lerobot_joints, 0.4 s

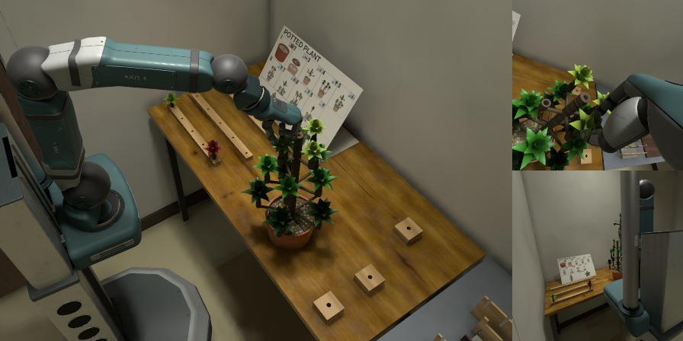R joints 25 -6 105 44 0, 496 -186 1196, 0 0 -100, 90 -43 0, 8, tips 16 31 124, 16 63 125, 6 45 63. Torso joints 598. Base. Camera 104 -806 1976, 29 56 -77, 88 -47 0
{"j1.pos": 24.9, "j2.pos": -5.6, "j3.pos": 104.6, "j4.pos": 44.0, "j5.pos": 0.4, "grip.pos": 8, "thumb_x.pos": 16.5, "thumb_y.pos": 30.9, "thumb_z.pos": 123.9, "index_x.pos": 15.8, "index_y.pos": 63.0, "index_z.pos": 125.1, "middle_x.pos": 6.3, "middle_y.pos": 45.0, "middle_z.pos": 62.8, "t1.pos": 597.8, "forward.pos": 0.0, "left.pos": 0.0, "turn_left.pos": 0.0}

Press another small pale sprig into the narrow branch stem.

{"j1.pos": 24.7, "j2.pos": -5.4, "j3.pos": 105.9, "j4.pos": 42.3, "j5.pos": -5.6, "grip.pos": 0, "thumb_x.pos": 18.4, "thumb_y.pos": 48.9, "thumb_z.pos": 117.9, "index_x.pos": 18.5, "index_y.pos": 45.0, "index_z.pos": 119.1, "middle_x.pos": 6.2, "middle_y.pos": 45.0, "middle_z.pos": 62.9, "t1.pos": 597.8, "forward.pos": 0.0, "left.pos": 0.0, "turn_left.pos": 0.0}
